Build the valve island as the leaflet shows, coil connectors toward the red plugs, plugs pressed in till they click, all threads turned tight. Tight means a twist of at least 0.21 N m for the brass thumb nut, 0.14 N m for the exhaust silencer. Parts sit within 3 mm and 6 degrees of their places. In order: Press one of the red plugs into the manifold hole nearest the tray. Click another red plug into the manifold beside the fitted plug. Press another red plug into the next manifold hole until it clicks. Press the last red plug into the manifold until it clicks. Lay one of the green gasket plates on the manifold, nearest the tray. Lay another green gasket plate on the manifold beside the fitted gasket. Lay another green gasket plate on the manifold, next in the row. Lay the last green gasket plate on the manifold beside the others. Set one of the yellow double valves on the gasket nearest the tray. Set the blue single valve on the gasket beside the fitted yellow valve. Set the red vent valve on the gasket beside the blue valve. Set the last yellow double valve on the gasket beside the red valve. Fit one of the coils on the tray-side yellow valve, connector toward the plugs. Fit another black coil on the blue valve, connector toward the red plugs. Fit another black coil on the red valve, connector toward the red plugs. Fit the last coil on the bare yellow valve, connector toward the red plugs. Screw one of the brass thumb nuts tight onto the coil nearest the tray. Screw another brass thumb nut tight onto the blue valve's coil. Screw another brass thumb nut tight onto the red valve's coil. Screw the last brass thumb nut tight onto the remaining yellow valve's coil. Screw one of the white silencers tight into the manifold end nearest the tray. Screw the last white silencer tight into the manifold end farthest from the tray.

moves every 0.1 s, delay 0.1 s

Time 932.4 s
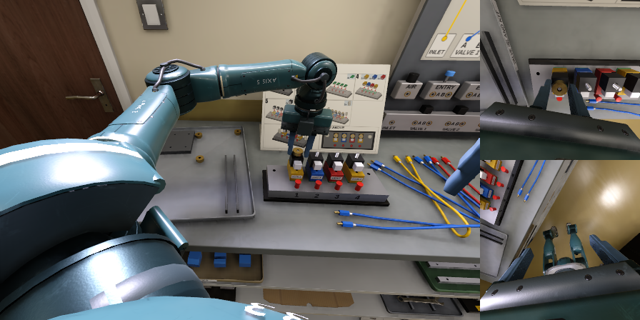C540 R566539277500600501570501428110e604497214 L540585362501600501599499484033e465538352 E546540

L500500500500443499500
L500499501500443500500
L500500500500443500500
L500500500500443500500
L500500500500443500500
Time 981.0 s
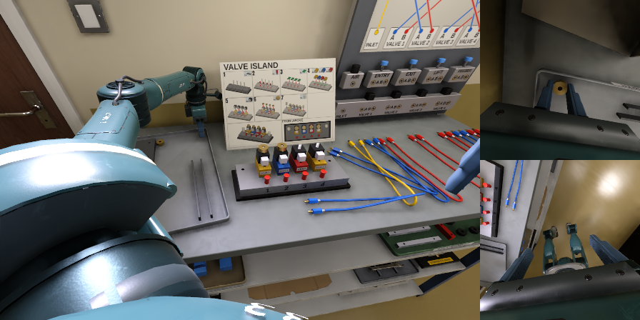C540 R566538277500600501570501428110e604497214 L462605422501600502525501403025e441545349 E546540

L510472478500503500500
L515474468500505500500
L520479460499506500500
L524482458499507500500
L528483459499507500500
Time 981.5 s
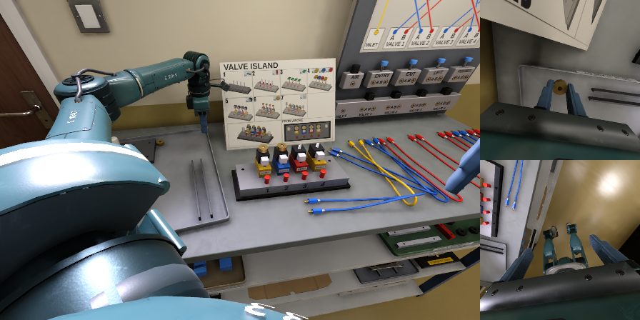C540 R566538277500600501570501428110e604497214 L470592406501600502517502401025e427540344 E546540

L533484463499508500500
Re500500499 L537484467499508499500e504494502
L541484471499507499500
L543484475499507500500
L545484479499507500500
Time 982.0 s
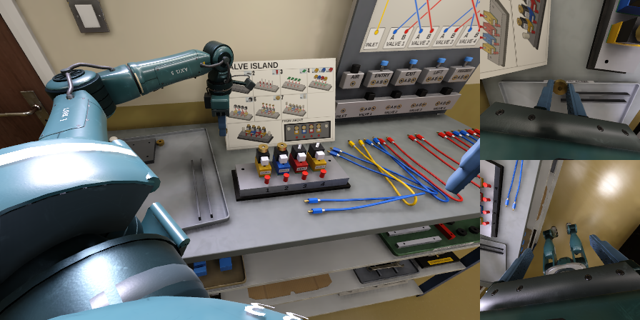C540 R566538277500600501570501428110e604497214 L489583388501600502503502400025e426538343 E546540

L546484482500507500500
L547485483500507500500
L548485483500507500500
L547485484500507500500
L546484484500507499500
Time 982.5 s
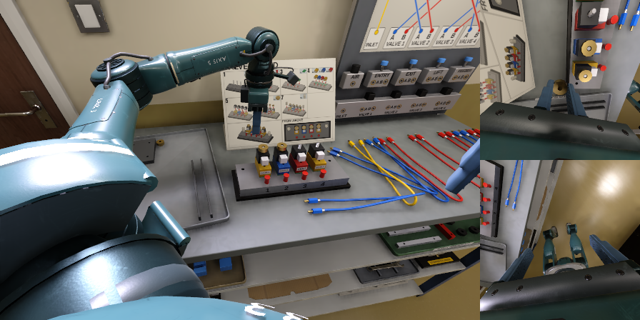C540 R566538277500600501570501428110e604497214 L514575378501600501489501401025e443535350 E546540

L546485484500507499500e540488505
L545487485500506500500
L540492486500506500500
L534499488500505500500
L521508493500503499500
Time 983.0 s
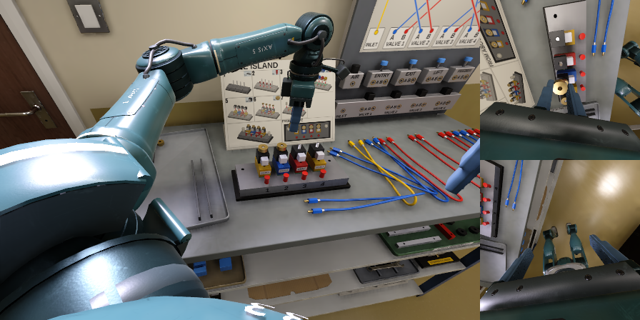C540 R566538277500600501570501428110e604497214 L538568369501600501478501403025e464530352 E546540

L510516497
L503521499
L501521500
L499513500
hold
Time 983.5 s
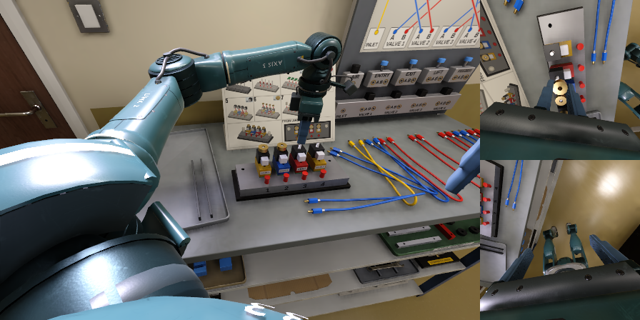C540 R566538277500600501570501428110e604497214 L542577368502600501476501403025e468533352 E546540

L500500500
hold
L500500501
L501501503500500501500
L503503505
L503506504
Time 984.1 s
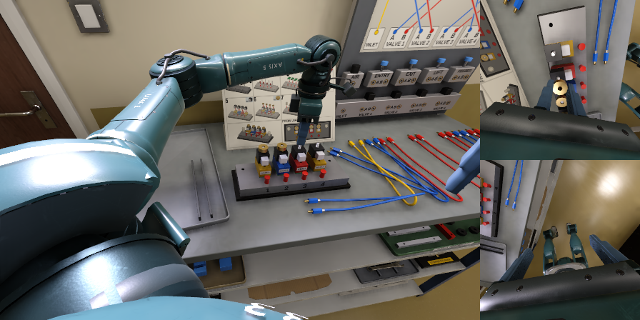C540 R566538277500600501570501428110e604497214 L543578369501600501476501403025e469534352 E546540

L501509502
L500510501
L500509500
L500506500
hold
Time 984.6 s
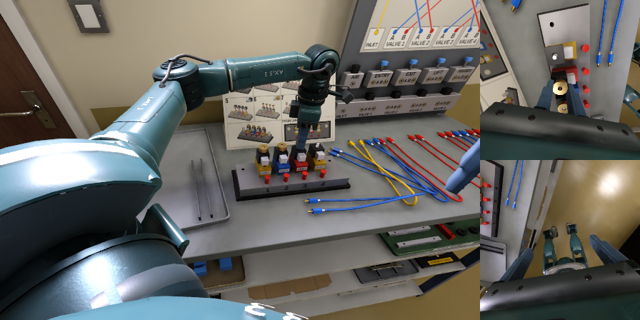C540 R566538277500600501570501428110e604497214 L543582370501600501476501403025e470536352 E546540

hold
L501503501500524500500
L501503501500548500500
L501503501500558500500
L501503501500558500500
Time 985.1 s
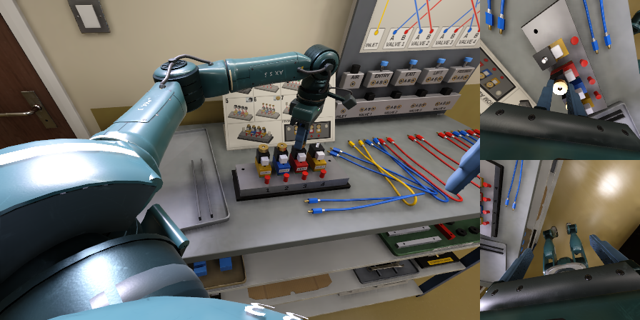C540 R566538277500600501570501428110e605497214 L543582370501600501436502423025e470536352 E546540

L501503501500558500500
L501503501500558501500
L501503501500558501500e502499500
L501503501500559501500
L501503501500559501500
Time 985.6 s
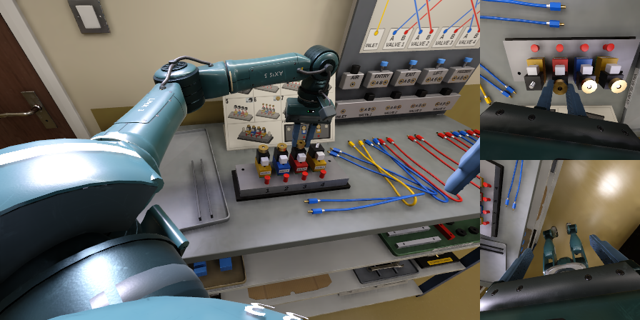C540 R566539277500600501570501428110e605498214 L543583370501600501402501520025e470537352 E546540

L501503501500558501500
L501503501500558501500
L501503501500558501500
L501503501500558501500
L501503501500558501500
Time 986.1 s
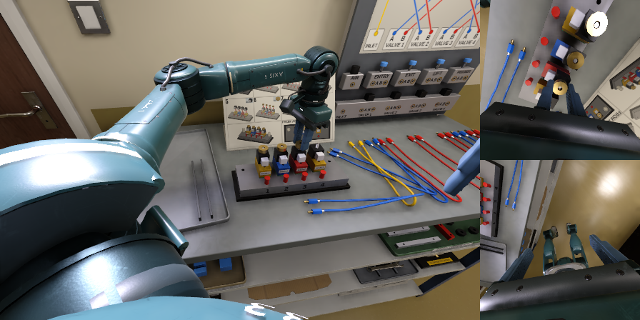C540 R566539277500600501570501428110e605497214 L543583370501600501472500596025e470537352 E546540

L501503500500558500500
L501503500500559500500
L501503500500559500500e502496500
L501503501500558500500
L501503501500558500500
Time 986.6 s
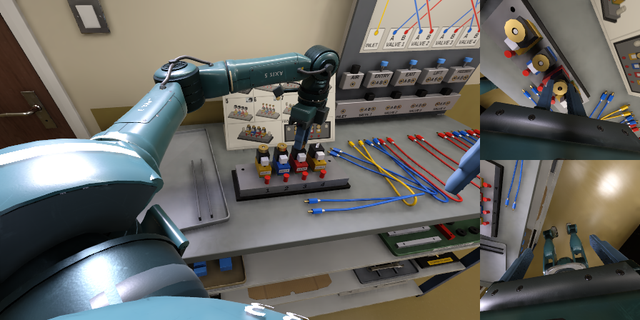C540 R566538277500600501570501428110e605497214 L543582370501600501572498570025e470536352 E546540

L501503501500558500500
L501503501500558500500
L501503501500559500500
L501503501500559500500
L501503501500558500500
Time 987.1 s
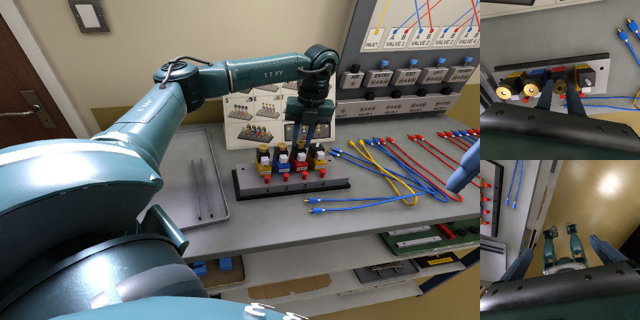C540 R566538277500600501570501428110e604497214 L543582370501600501595499469025e470536352 E546540

L501503501500558501500
L501503501500554501500
L501503501500534500500
L501503501500513500500
hold
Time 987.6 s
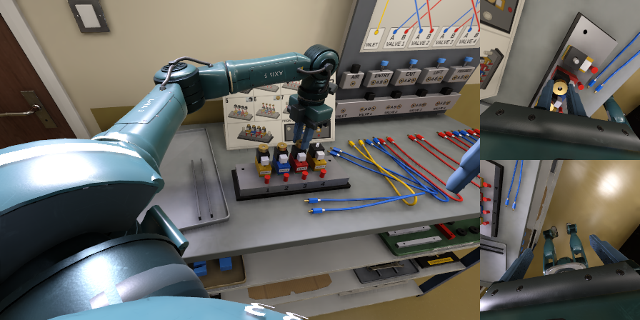C540 R566538277500600501570501428110e604497214 L543582370501600501541500409025e470537352 E546540

hold
L501503501500500500510
L501503501500500500508
hold
hold
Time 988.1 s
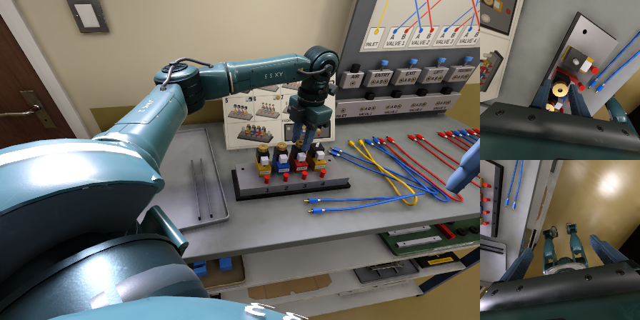C540 R566538277500600501570501428110e604497214 L543583370501600501540500409033e470537352 E546540

L500499499500497500500
L500500500500477500500
L500500500500456500500
L500500500500445500500e500497500
L500500500501444500500
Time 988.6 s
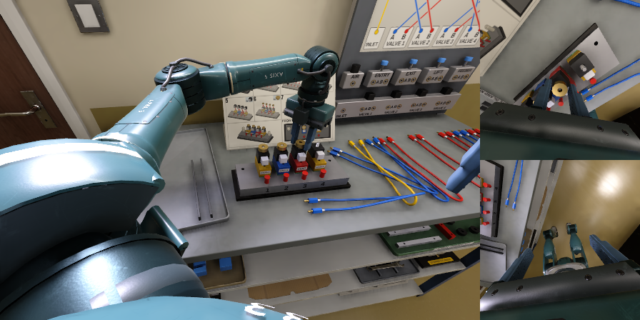C540 R566538277500600501570501428110e604497214 L543583370501600501576500435033e470538352 E546540

L500500500501444500500
L500501500500444500500
L500500500500444500500
L500500500500443500500
L500500500500443500500
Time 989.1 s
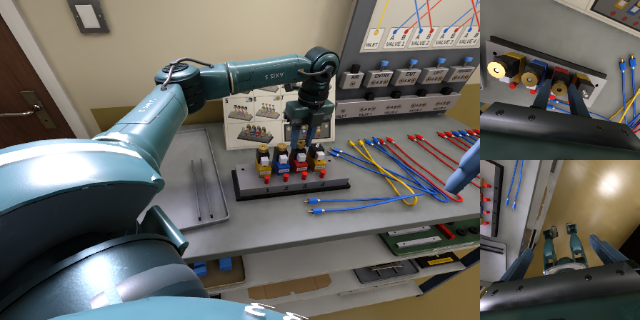C540 R566538277500600501570501428110e604497214 L543583370501600501594499534033e470537352 E546540

L500500500500444500500e500498500
L500500500501444500500
L500500500501444499500
L500500500500444499500
L500499500500444500500
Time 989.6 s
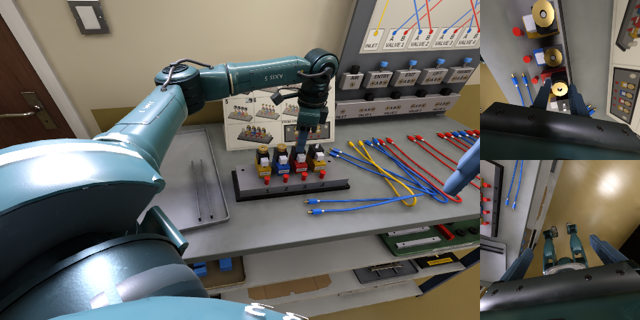C540 R566539277500600501570501428110e605497214 L543584370501600501517499599033e470538352 E546540

L500500500500444500500e502496500
L500500500501444500500
L500500500500444500500
L500500500500444500500
L500500500500444500500
